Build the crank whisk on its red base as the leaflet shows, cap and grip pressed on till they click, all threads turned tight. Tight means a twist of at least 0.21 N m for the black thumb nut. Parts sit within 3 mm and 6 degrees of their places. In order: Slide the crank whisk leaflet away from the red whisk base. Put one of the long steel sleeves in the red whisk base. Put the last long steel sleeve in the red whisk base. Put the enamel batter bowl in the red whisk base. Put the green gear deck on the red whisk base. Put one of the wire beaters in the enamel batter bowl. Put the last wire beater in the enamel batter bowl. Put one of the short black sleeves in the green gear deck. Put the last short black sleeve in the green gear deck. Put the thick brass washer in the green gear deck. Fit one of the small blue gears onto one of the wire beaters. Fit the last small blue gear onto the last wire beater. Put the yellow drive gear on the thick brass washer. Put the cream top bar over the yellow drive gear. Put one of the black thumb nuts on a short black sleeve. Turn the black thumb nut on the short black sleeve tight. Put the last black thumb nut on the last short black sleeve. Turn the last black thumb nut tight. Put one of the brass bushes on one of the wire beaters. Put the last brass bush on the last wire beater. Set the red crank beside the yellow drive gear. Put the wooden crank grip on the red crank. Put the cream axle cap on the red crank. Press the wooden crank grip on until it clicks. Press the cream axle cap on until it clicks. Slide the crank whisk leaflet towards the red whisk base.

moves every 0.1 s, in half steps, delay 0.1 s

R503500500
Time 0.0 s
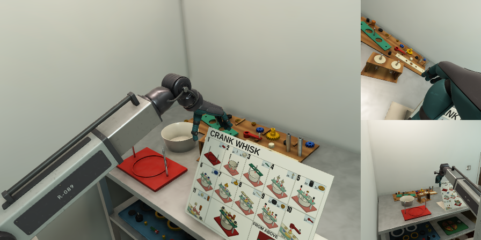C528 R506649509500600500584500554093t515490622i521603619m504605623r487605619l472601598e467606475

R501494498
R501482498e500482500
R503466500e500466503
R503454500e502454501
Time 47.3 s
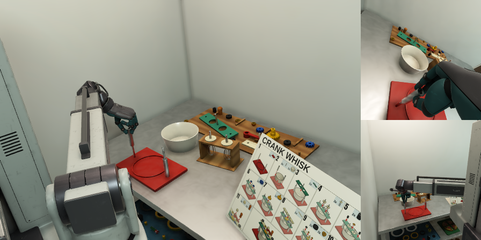C528 R426674565502600501598498522008t514534622i524560622m506556623r493529564l483531557e406624530

R503554500
R503536500
R503520500
R503508500
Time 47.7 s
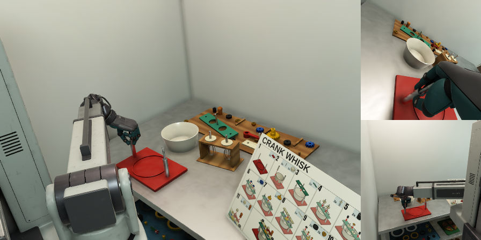C528 R426686565502600502598498522008t514534622i524560622m506556623r493529564l483531557e406634530

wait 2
Rt500507498i499497499m500496498r500500499
Rt500500499i500499500m500499500r500500501l501500500
Rt500499500i500501500m500501500r499500500l499500500
Rr500500499l499500500
R503500500t500499500i500501500m500501500r500500499l500500501
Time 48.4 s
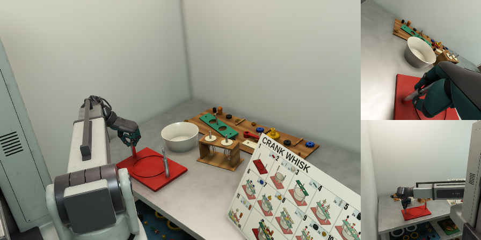C528 R426687565502600502598498522011t515533622i524560622m506557623r493529565l483531557e406635530

Ri500501500m500501500l501500500
Rt500495500i500506500m500506500r500500501l501500501
Rt500493500i500510501m500513500r499501507l500500506
Ri500510501r499501506l500500505
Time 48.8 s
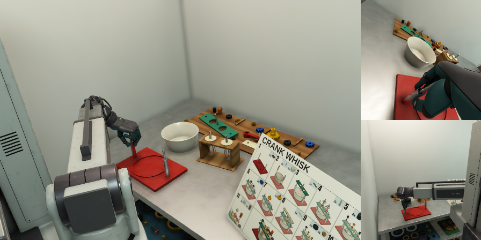C528 R426688565502600502598498522015t514531622i524562622m506559623r493529565l483531557e406635530

Rt501497500i500506500m500507499l500501509
Ri500502500r500501503l500500504
Ri500499500r500501503l500500506
R503490500i500498500r500501503l500500505
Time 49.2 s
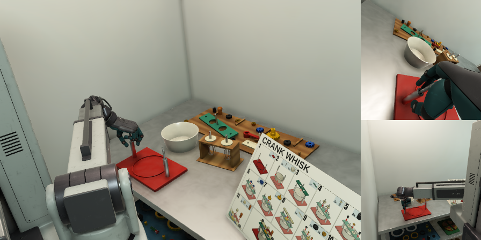C528 R426688565502600502598498522031t515525622i524572623m506570623r492530572l483531564e406635530

R503476500r499501503
R504466498r499501503
R503464497l500501502
R503472500r500500502
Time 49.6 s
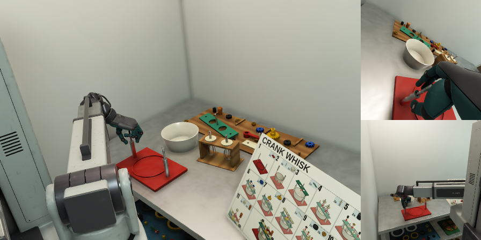C528 R426683565502600502598498522030t515525622i524570623m506570622r491531576l482531568e406632530

R503486500
Rl500501502
hold
hold
R503480500
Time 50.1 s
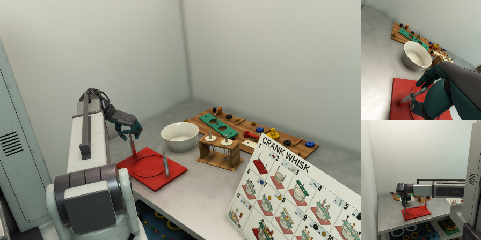C528 R426680565502600502598498522030t515525622i524570623m506570622r491531578l482532570e406629530

R503456500499500502500
R503432500499500504500
R507420501498500506500
R521428507498500509500
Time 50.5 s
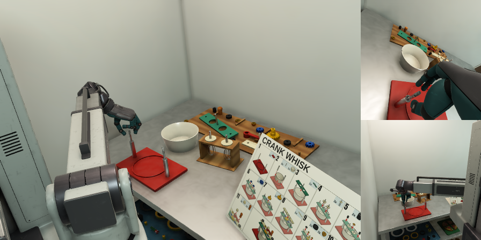C528 R426671565501600501598499522030t515525622i524570623m506570622r491531579l481532571e406622530

R537448515498500509500
R561480524497500513500
R578506531497500516500
R590524535496500517500
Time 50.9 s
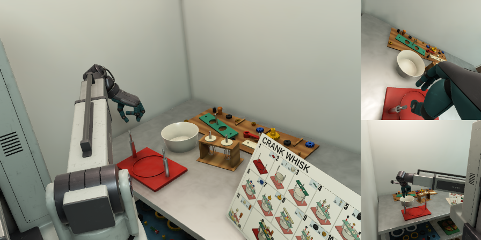C528 R433661568493600499597507522030t515525622i524570623m506570622r491531579l481532571e415611534

R593530538496498517500
R596532537496500517500
R596532537497500516500
R596532537497500516500
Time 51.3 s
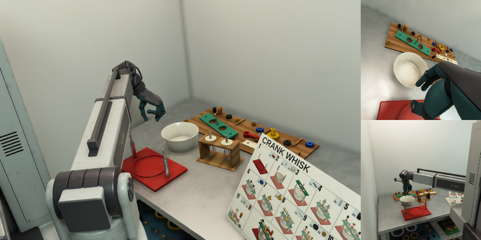C528 R452667576480598495596520522030t515525622i524570623m506570622r491531579l481532571e437613544

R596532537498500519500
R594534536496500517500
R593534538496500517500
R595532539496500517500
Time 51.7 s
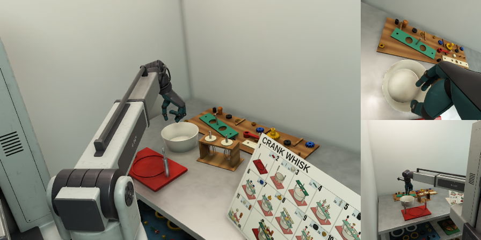C528 R471674584467594492592533521030t515525622i524570623m506570622r491531579l481532571e460618554

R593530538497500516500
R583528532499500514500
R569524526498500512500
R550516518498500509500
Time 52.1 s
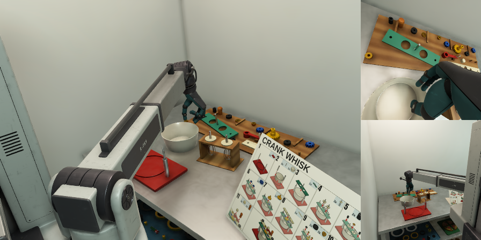C528 R489681593456589490587545520030t515525622i524570623m506570622r491531579l481532571e482623564

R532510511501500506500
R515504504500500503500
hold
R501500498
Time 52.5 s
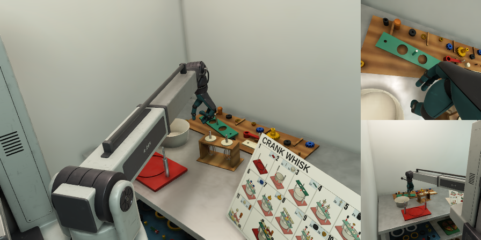C528 R497683596451587489584550519030t515525622i524570623m506570622r491531579l481532571e491625568

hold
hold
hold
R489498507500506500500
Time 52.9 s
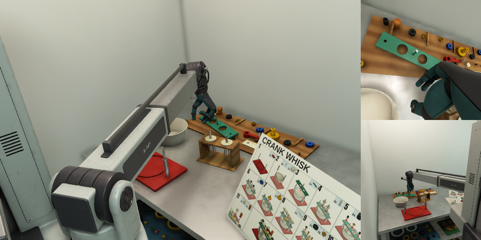C528 R497683595452587489585550519030t515525622i524570623m506570622r491531579l481532571e491625568

R477500515500512500500
R465500523500518500500
R459504528500522500500
R458522525502518501500
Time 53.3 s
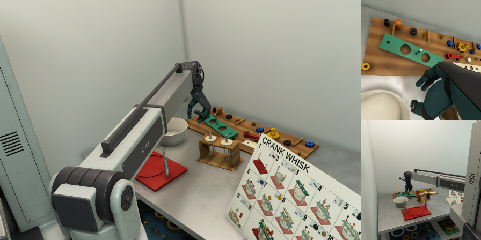C528 R491683599451587493586550511030t515525622i524570623m506570622r491531579l481532571e487625571

R466542516502512501500
R475550505
R484548500500502500500
R491534498
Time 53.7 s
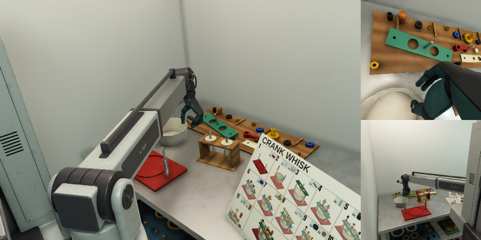C528 R484692603450587498587550504030t515525622i524570623m506570622r491531579l481532571e480632574

R496518499
R498508499
hold
hold
